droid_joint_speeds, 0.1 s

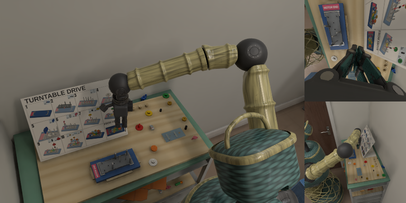R joints 132 10 66 103 -51 -70 4, 602 155 189, 0 -1 -100, 95 -30 1, 3. Torso joints 483. Camera -80 359 1059, 63 -32 -71, -37 -92 8

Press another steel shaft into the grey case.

[0.13, -0.34, 0.14, 0.07, 0.14, 0.12, 0.47, 1.00, -0.014]
